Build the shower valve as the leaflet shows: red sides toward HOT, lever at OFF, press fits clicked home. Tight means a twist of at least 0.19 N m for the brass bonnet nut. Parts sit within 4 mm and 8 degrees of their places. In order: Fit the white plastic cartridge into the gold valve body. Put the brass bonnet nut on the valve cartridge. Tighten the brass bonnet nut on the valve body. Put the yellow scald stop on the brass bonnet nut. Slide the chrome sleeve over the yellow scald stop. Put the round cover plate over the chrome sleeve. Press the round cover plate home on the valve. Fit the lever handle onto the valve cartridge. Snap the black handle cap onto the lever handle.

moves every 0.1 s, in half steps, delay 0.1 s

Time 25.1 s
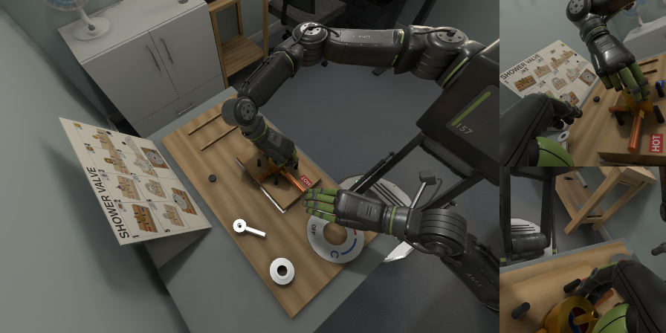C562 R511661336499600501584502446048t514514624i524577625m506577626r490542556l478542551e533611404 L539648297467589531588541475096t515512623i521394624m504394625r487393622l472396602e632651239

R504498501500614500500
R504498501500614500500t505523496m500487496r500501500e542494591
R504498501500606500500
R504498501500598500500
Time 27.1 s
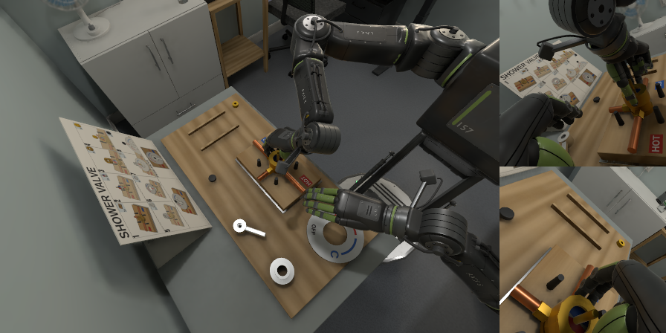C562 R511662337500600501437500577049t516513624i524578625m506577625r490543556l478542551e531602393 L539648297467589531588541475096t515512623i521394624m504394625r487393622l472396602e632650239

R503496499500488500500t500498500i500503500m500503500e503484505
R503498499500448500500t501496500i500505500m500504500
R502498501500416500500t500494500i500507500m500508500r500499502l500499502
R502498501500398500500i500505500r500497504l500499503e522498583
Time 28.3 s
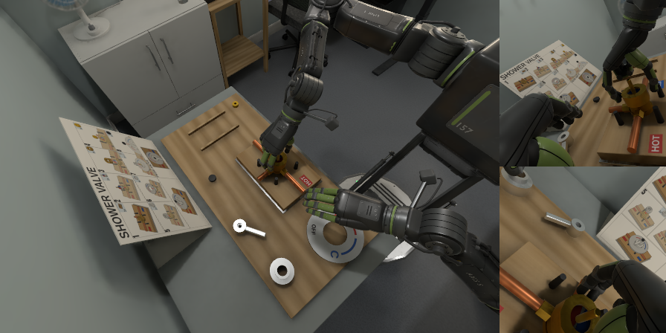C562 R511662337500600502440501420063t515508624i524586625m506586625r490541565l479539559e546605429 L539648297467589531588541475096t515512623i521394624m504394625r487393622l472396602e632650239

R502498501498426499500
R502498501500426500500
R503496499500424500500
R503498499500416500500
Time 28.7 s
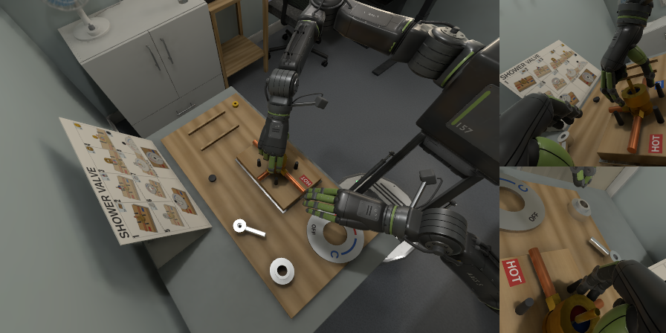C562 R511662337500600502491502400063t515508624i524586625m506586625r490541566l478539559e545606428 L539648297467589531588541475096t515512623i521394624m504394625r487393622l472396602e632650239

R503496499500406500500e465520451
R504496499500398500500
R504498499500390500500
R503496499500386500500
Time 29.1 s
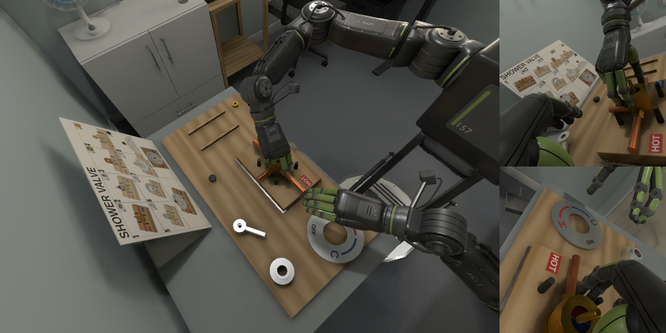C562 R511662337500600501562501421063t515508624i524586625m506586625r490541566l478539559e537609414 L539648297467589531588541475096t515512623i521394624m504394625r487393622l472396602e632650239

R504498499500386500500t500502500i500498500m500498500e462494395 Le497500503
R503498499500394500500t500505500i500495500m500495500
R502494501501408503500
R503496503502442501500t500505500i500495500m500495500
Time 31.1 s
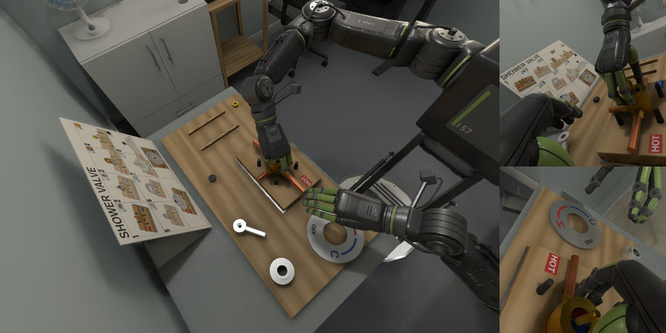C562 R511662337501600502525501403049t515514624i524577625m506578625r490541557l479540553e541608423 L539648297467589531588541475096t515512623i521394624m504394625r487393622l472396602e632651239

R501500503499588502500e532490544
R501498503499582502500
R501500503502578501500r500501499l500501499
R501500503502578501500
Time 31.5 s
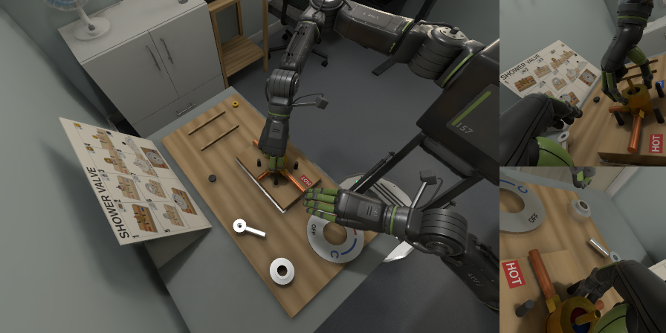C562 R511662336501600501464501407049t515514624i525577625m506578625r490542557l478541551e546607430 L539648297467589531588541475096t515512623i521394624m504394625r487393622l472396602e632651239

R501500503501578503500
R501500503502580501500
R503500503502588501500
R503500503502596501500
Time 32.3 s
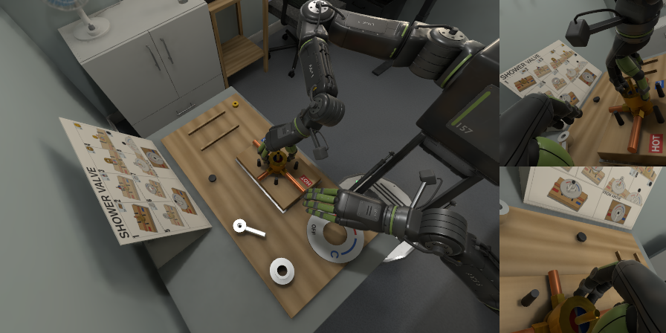C562 R510662336500600500402501521049t517514624i525577625m506578625r490543556l478542551e535605409 L539648297467589531588541475096t515512623i521394624m504394625r487393622l472396602e632651239

R503498503502608501500e473482401
R504498501503594499500e485456411
R504498501502566501500t500511499i499494499m500494499e494454439
R504498501500532500500t500499500i500500501m500499500
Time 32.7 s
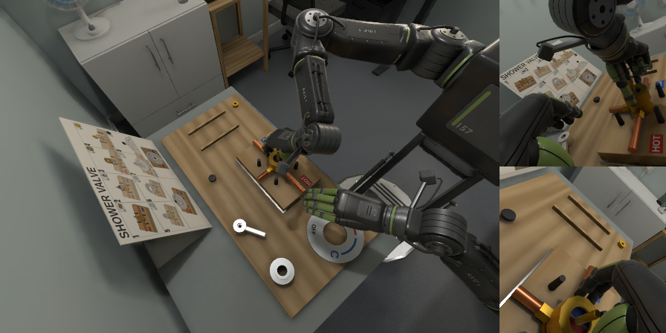C562 R510662337500600501437499577049t516514624i525577625m506578625r490543556l478542551e531598392 L539648297467589531588541475096t515512623i521394624m504394625r487393622l472396602e632651239

R504498501500492500500t500498500i500502500m500502500e504476501
R504498501500450500500t500496500i500504500m500504500e508476526
R504498499500418500500t499495500i500508500m500507500r500499502l500499501
R503498499500396500500t498495500i499507500m500506500r500497503l501497503
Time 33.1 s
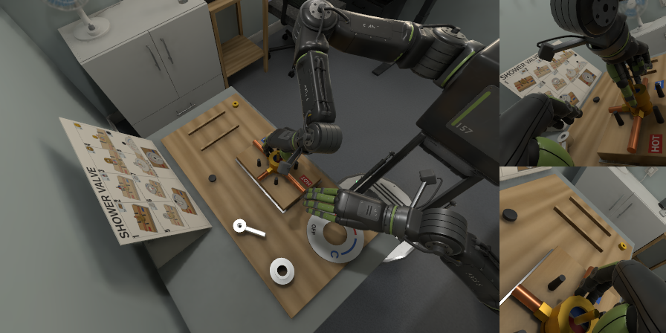C562 R511662337500600501412500547060t517508624i525584626m507583625r490542557l478541551e533595397 L539648297467589531588541475096t515512623i521394624m504394625r487393622l472396602e632651239

R502496501498388499500t498498500i499504500r500498506l500499504
R503496499498386499500r500499504l501499503
R503496499500390500500r500500503l501499505
R503496499499396502500t500501500r500500502l501499504
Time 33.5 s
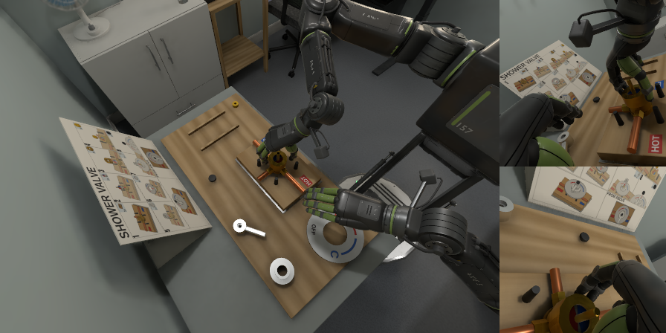C562 R511662337501600502403501476064t515507624i524586626m506586625r490540562l479540555e540600419 L539648297467589531588541475096t515512623i521394624m504394625r487393622l472396602e632651239

R503496499497404501500r500500502l500500504e539516563
R503496499498414499500r500500502l500500502
R501494498498422499500r500500502
R501496498497426501500r500500502
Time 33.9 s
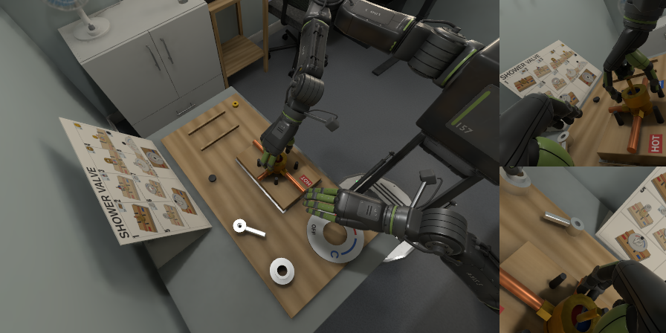C562 R511662337501600502439502421063t515508624i524586626m506586625r490540564l479539559e546602429 L539648297467589531588541475096t515512623i521394624m504394625r487393622l472396602e632651239

R500498500497428501500r500500502
R502498501500426500500
R502496501500424500500
R503496499500418500500e478518472
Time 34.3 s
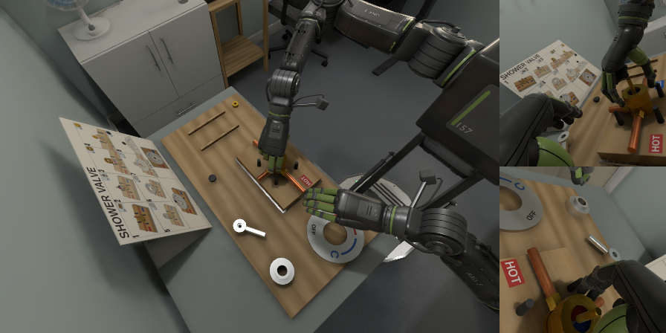C562 R511662337500600502489502401063t515508624i524586626m506586625r490540566l479539559e545603428 L539648297467589531588541475096t515512623i521394624m504394625r487393622l472396602e632651239

R503496499500412500500e469532459
R504498499500404500500
R504498499500394500500
R503496499500388500500
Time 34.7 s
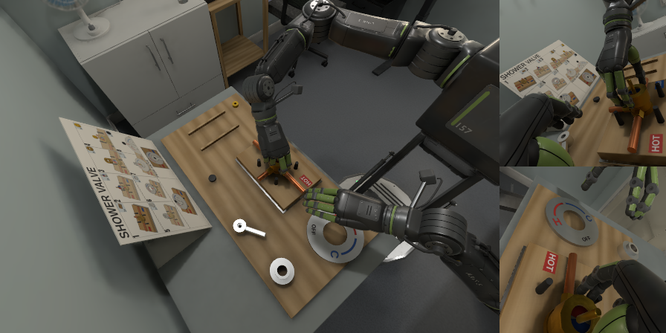C562 R511662337500600502556501417063t515508624i524586626m506586625r490540566l479539559e537608415 L539648297467589531588541475096t515512623i521394624m504394625r487393622l472396602e632651239

R503496499500384500500e462502397
R503498499500390500500t500505500i500496500m500495500e469490400 Le500498500
R504498501500404500500
R501496503501432503500t500505500i500495500m500495500
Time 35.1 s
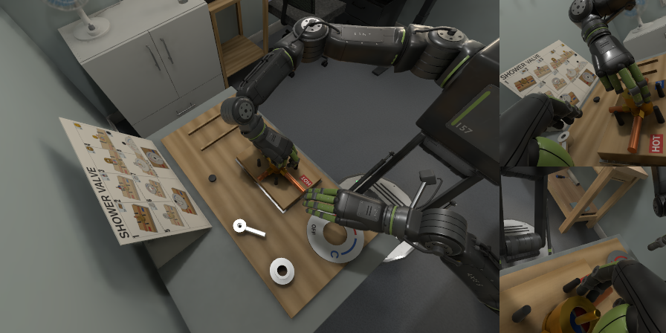C562 R511662337501600500598499483057t515511624i524583626m506582625r490540566l479539559e531608396 L539648297467589531588541475096t515512623i521394624m504394625r487393622l472396602e632650239

R502496501501466503500t500504500i500495500m500495500
Rt500504500i500495500m500495500
Rt500499500i500495500m500499500
Rt500502500i500499500m500499500
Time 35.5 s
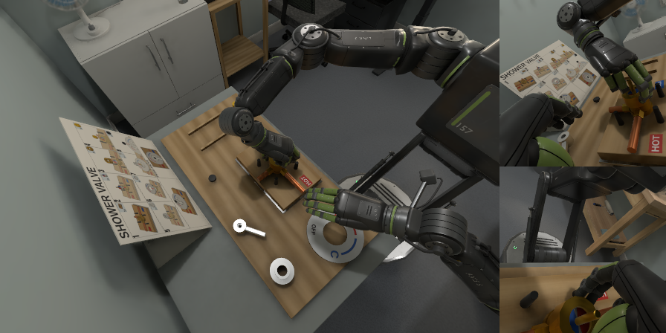C562 R511662337500600501600500498052t515512625i524579626m506579626r490540566l479539559e531608392 L539648297467589531588541475096t515512623i521394624m504394625r487393622l472396602e632650239

R502498501502516501500t500511499i499495499m500495499r500500498l500500499
R502498501500546500500t501520497i499492499m500490498r500500497l501500497e506498533
R502498501500578500500t502522496i499489498m500488497
R502498501499600502500t502523496i499488498m499487497r500500497
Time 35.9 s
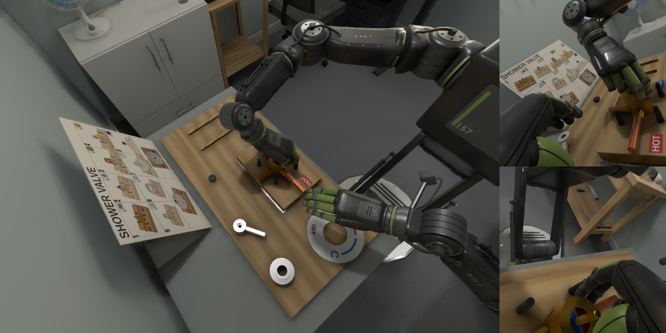C562 R511662337500600502591501458049t515515624i524578625m507579625r490540563l479539557e532608400 L539648297467589531588541475096t515512623i521394624m504394625r487393622l472396602e632650239

R502498501499610502500t502522496r500500497l501500498e532500596
R502498501500616500500l500500498
R502498501500612500500r500500497l500500498
R502498501499602502500m500487497l500500498
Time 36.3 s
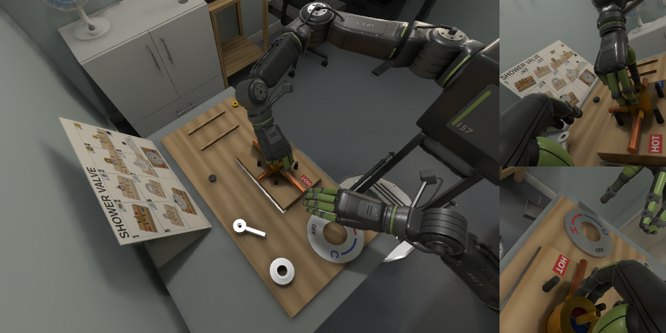C562 R511662337501600502539502408049t515515624i524578625m506579625r490540560l479539555e540608420 L539648297467589531588541475096t515512623i521394624m504394625r487393622l472396602e632650239

R502498501499596502500r500501497l500501498e537494556
R502498501499588502500
R501498503499580502500
R501500503500576500500r499501498l500501499
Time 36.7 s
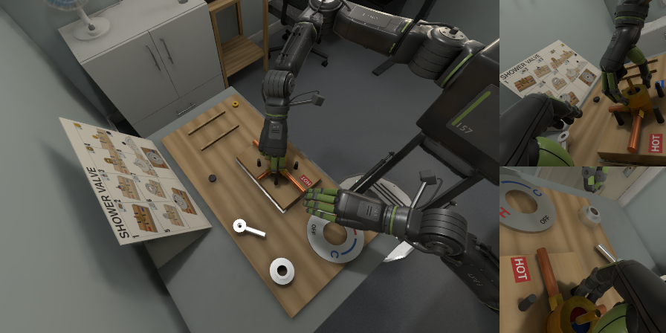C562 R511662336500600501474501403049t515515624i524578625m506579625r491541558l479540553e546607429 L539648297467589531588541475096t515512623i521394624m504394625r487393622l472396602e632650239

R503500503500576500500
R503498503502578501500
R503498503502580501500r500502499l500501499
R503500503502586501500
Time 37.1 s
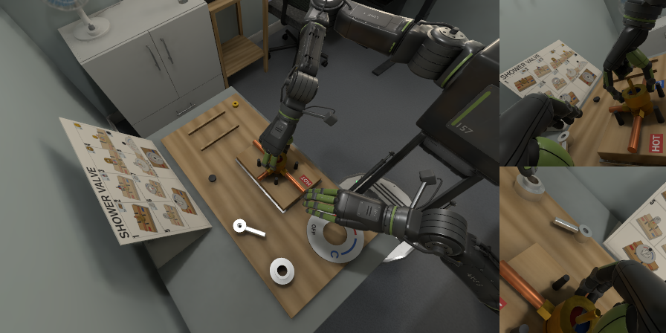C562 R511662336501600500426501433049t516515624i524578625m506579625r490542556l478541552e546607429 L539648297467589531588541475096t515512623i521394624m504394625r487393622l472396602e632650239

R503500503502594501500e465488447
R503500503504604501500
R503498503504612501500
R503498503502614501500e455492393
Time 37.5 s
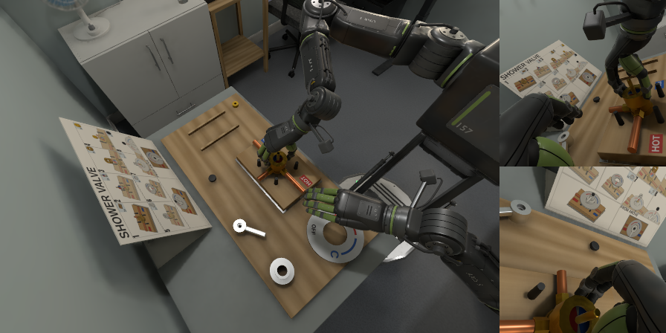C562 R511662337500600500400500502049t517515624i525578625m506579625r490543556l478542551e537605414 L539648297467589531588541475096t515512623i521394624m504394625r487393622l472396602e632650239

R504498501502616501500e462492395
R504498501502606501500e475474402
R504498501502592501500t499521496m500488497e487456416
R504496501502562501500t500510499i499495500m500494499e496458442
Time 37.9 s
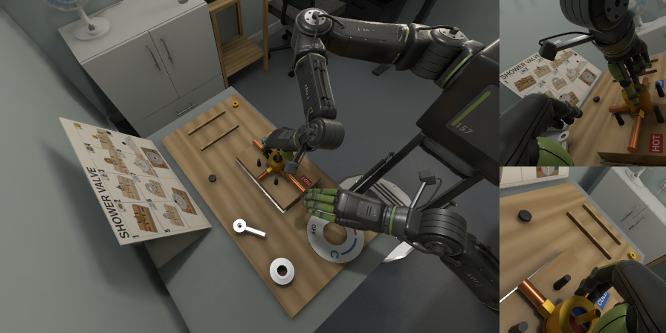C562 R510662337500600501435499576049t517514624i525578625m507579625r490543556l478542551e532599394 L539648297467589531588541475096t515512623i521394624m504394625r487393622l472396602e632651239

R504496501500528500500t500499500i500501500m500501500e500472473
R504498501500486500500t500498500i500503500m500502500e504476506
R504498501500446500500t500496500i500504500m500504500
R502498501500416500500t499494500i500507500m500507500r500499502l500499502
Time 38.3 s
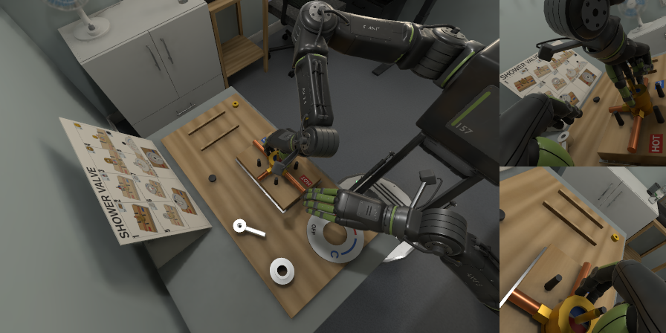C562 R511662337500600501426499568055t517511624i525581625m507581625r490543556l478542551e532594394 L539648297467589531588541475096t515512623i521394624m504394625r487393622l472396602e632650239

R502498501498396499500t498495500i499505500m500505500r500499504l500499503
R503498499498388499500t498497500r500497505l501497504
R503496499500386500500t499500500r500499506l501499505e538520605
R503496499499390502500t499501500
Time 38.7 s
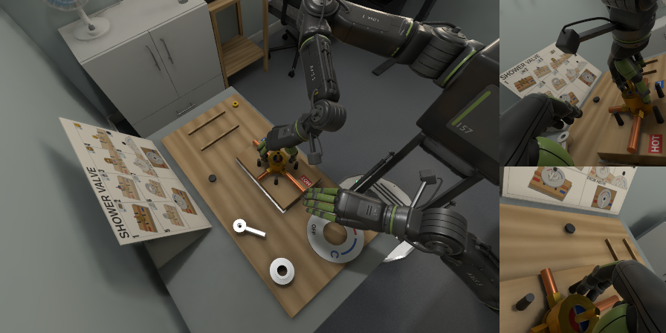C562 R511662337501600501400501494064t516507624i524586625m507586625r490540561l479539555e538597414 L539648297467589531588541475096t515512623i521394624m504394625r487393622l472396602e632650239

R503496497497398501500r500500504l500500503
R503496497498406499500
R503496499498414499500r500500502l500500502e527514540
R501496498497422501500
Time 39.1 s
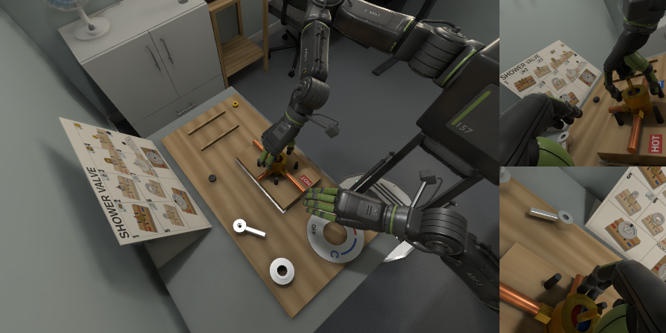C562 R511662337501600502429502430063t515508624i524586625m507586625r490540565l478539558e545602428 L539648297467589531588541475096t515512623i521394624m504394625r487393622l472396602e632650239

R501496498497426501500r500500501
R502498501498428499500
R502496501500428500500
R502496501499426502500
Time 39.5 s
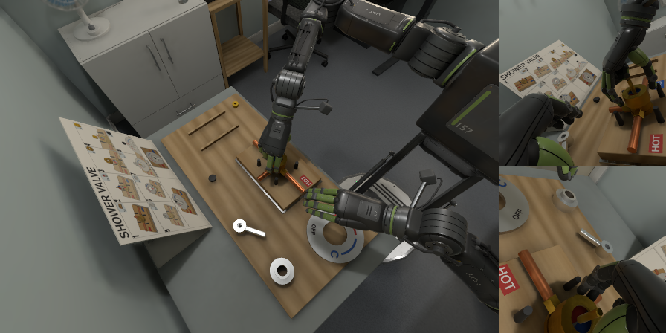C562 R511662337501600502475502403063t515508624i524586625m507586625r490540566l478540559e546603429 L539648297467589531588541475096t515512623i521394624m504394625r487393622l472396602e632650239

R502496501500420500500e478522472
R502498501500412500500
R504498499500404500500
R503496497500394500500
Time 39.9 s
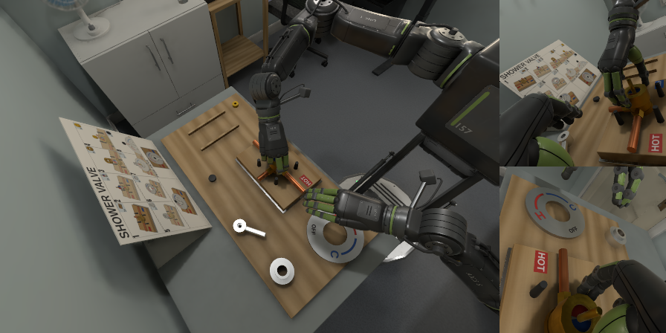C562 R511662337500600502538501408063t515508624i524586625m507586625r490540566l478540559e540606420 L539648297467589531588541475096t515512623i521394624m504394625r487393622l472396602e632651239

R504498499500388500500
R504498499500386500500
R503496499500392500500t500505500i500495500m500495500
R502496501500404500500
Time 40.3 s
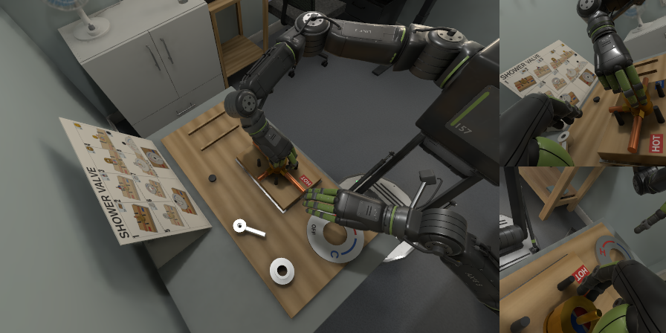C562 R511662337501600501594500466061t515509624i524585625m507585625r490540566l478540559e532608400 L539648297467589531588541475096t515512623i521394624m504394625r487393622l472396602e632651239

R504498501502430501500t500505500i500495500m500495500
R504498501501466503500t500504500i500495500m500495500
R502498501501490503500t500499500i500495500m500495500
Ri500495500m500498500
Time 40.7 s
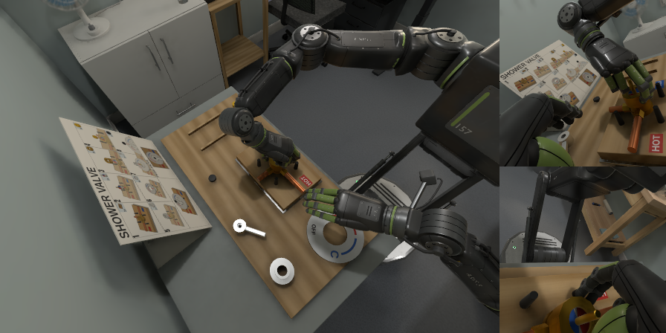C562 R511662337500600501600500498053t515511624i524579625m507579626r490540566l478540559e531608392 L539648297467589531588541475096t515512623i521394624m504394625r487393622l472396602e632651239

Rt500504500i500499500m500498499
R502498501502516501500t500513499i500495499m500494498r500500498l501500498e503492509
R500498500500548500500t501521497i499491498m499490497r500500497
R502498501499578502500t502522496i499489498m499489497l501500497
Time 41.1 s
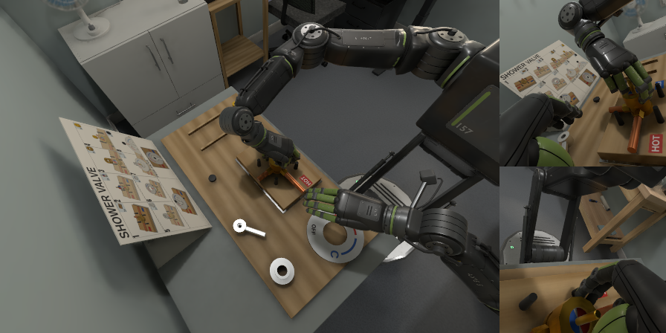C562 R511662337500600501597500475050t514514624i524578625m506579625r490540564l479540558e531608395 L539648297467589531588541475096t515512623i521394624m504394625r487393622l472396602e632650239

R504498501499600502500t503522496i499487498m499487497r500500497
R504498501500612500500r500500497l500500498e534496597
R502498501500616500500l500500498
R502498501500612500500r500500497l500500498
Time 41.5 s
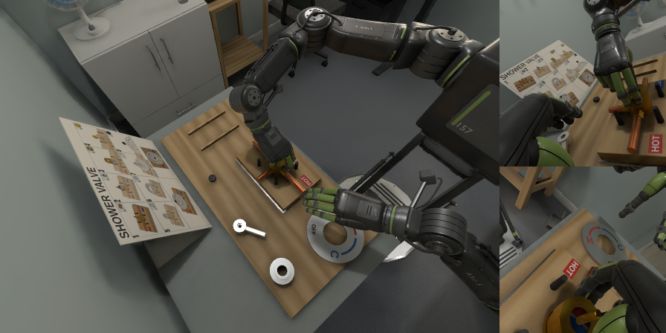C562 R511662337500600502557502418049t514514624i524578625m506578625r490540561l479540555e537607415 L539648297467589531588541475096t515512623i521394624m504394625r487393622l472396602e632650239

R503498503499602502500
R503498503499594502500r500501497l500501498
R504498501499588502500
R504498501500582500500
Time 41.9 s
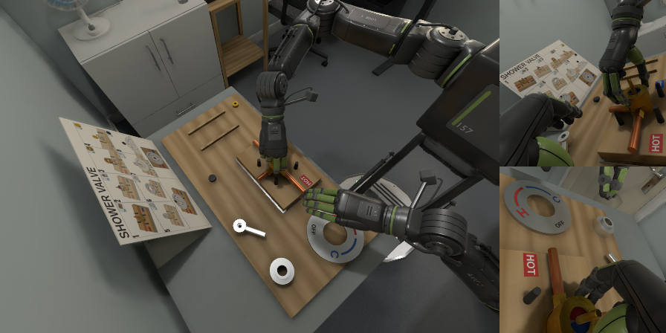C562 R511662336500600501482501402049t514515624i525578625m506578625r490541558l479541553e545607428 L539648297467589531588541475096t515512623i521394624m504394625r487393622l472396602e632650239

R503498503500578500500i498487498r499501498l500501498
R503498503500578500500e506494506
R504498501502578501500
R504498501502578501500r500502499
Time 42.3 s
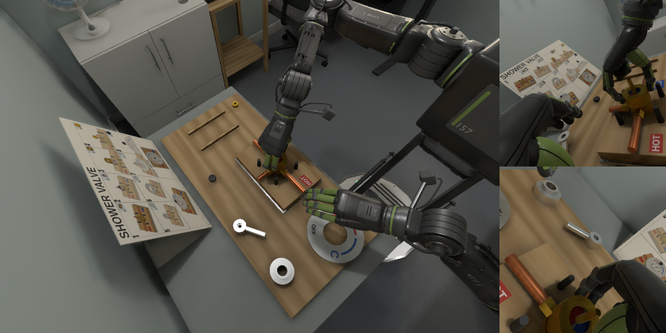C562 R511662336501600501437501423049t515515624i524578625m506578625r490542556l478541551e546607430 L539648297467589531588541475096t515512623i521394624m504394625r487393622l472396602e632650239

R506498502501586503500
R506498502501596503500
R504498501502604501500
R504498501500610500500e452488407
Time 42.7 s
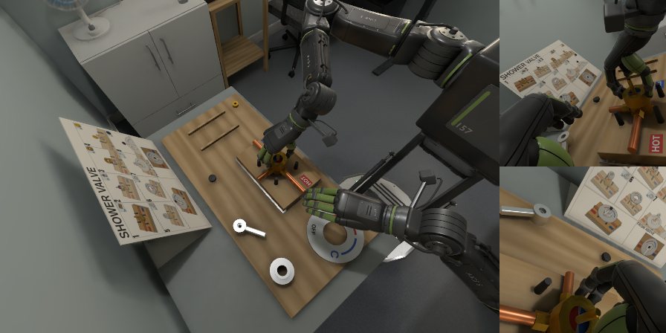C562 R511662337500600500402501481049t516515624i524578625m506578625r490543556l478541551e539606419 L539648297467589531588541475096t515512623i521394624m504394625r487393622l472396602e632650239

R504498501502614501500
R504498501502616501500e463490393
R504498501502606501500t500521496m501489497e475476402
R504496499502590501500t500520497m501490498e486458418
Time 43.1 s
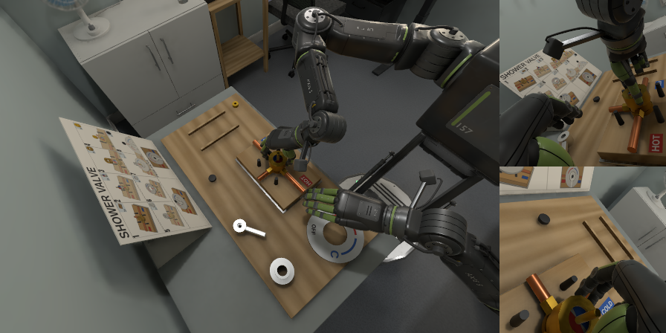C562 R510662337500600501425500566049t516514624i524578625m506578625r490543556l478541551e532602398 L539648297467589531588541475096t515512623i521394624m504394625r487393622l472396602e632651239

R504496499500562500500t500510499i499494499m500495499e495460444
R504496501500530500500t501500500i500501500m499500500
R504496501500486500500t501498500i500503500m499502500e504478499
R502496501500444500500t500496500i500504500m500504500
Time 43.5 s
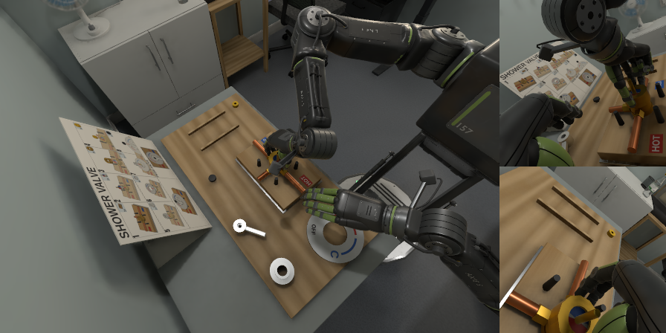C562 R511662337500600501435499576052t517512624i524580625m505579625r490543556l478541551e532595392 L539648297467589531588541475096t515512623i521394624m504394625r487393622l472396602e632650239

R503496499500414500500t499494500i500506500m500507500r500498502l500499501
R503498499498394499500t498495500m501507500r500499504l500499503
R502500501498386499500t499498500i499503500m501504500r500498507
R502498501500384500500l501499505e539522607
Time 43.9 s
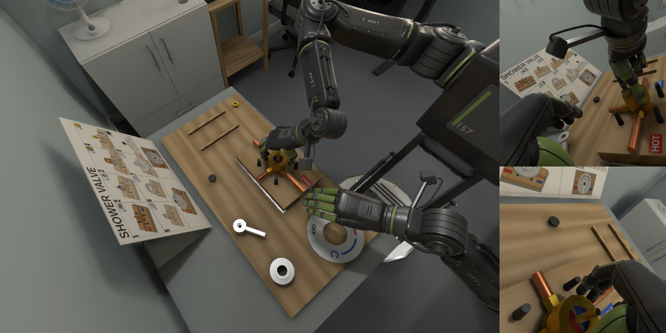C562 R511662337501600501401501513064t516507624i524585625m506586625r490542560l478540553e536597410 L539648297467589531588541475096t515512623i521394624m504394625r487393622l472396602e632650239

R504496499499390502500r500500504
R505496497497398501500r500500502l500500503
R503498499498406499500r500500502l500500502
R501496498498414499500l500500502e527510540
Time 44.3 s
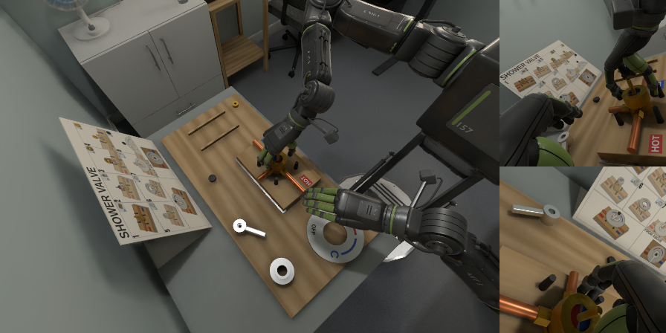C562 R511662337501600502420502440063t515507624i523585625m507586625r490541564l478540557e544602426 L539648297467589531588541475096t515512623i521394624m504394625r487393622l472396602e632650239

R501496498497422501500r500500502
R500496500497428501500r500499501
R502498501500428500500r500499501
R502496501500428500500l501499501
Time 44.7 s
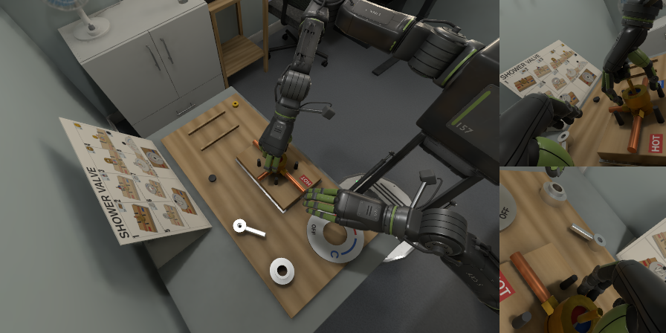C562 R511662337500600502464502407063t515507624i523586625m507586625r490540566l478540559e546603429 L539648297467589531588541475096t515512623i521394624m504394625r487393622l472396602e632650239

R502496501500426500500e483514480
R502496501500418500500e474530469
R502498501500408500500e468534456
R504498499500400500500
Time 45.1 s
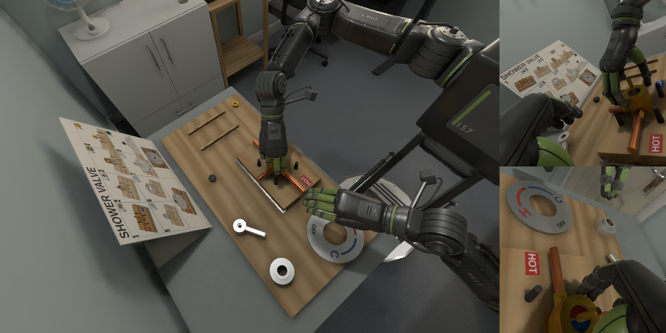C562 R511662337500600502524502403063t515507624i523586625m507586625r490540566l479539560e542608423 L539648297467589531588541475096t515512623i521394624m504394625r487393622l472396602e632650239

R505498497500390500500
R503496497498390499500t500505500i500494500m500495500
R503498499500402500500
R502498501500424500500t499505500m500495500
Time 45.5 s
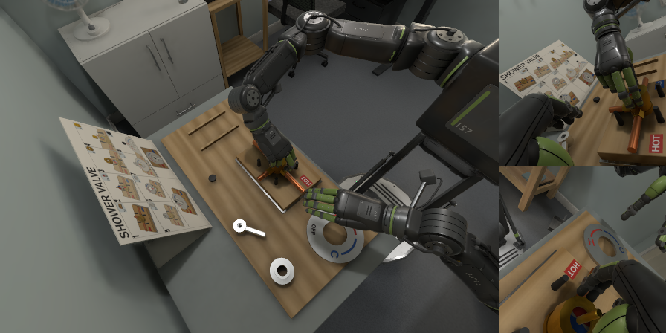C562 R511662337501600501589500454055t516511624i523580625m507582625r490540566l479539560e533610405 L539648297467589531588541475096t515512623i521394624m504394625r487393622l472396602e632650239

R504496501502460501500t499505500i500495500m500495500
Rt500499500i500495500m500495500
Rt500499500i500500501m500499500
Rt501508499i500498500m500497499r500500499l500500499
